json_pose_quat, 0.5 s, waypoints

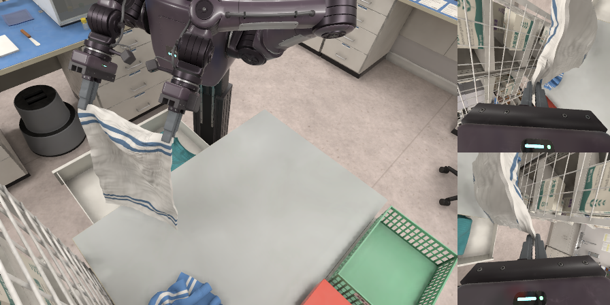R 510 -72 1289, 70 0 -71, 71 0 70, 5. L 511 164 1288, 71 0 -71, -71 0 -71, 5. Base. Camera 881 433 1816, -58 -19 -79, -39 92 7
{"right": {"position": [0.510, -0.072, 1.289], "rotation": [0.269, 0.653, 0.654, 0.269], "gripper": 0.005}, "left": {"position": [0.511, 0.164, 1.288], "rotation": [0.271, -0.652, 0.654, -0.272], "gripper": 0.005}, "base": [0.000, 0.000, 0.000]}

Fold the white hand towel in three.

{"right": {"position": [0.510, -0.074, 1.289], "rotation": [0.270, 0.653, 0.654, 0.270], "gripper": 0.007}, "left": {"position": [0.512, 0.162, 1.289], "rotation": [0.271, -0.652, 0.654, -0.271], "gripper": 0.007}, "base": [-0.002, 0.002, 0.125]}
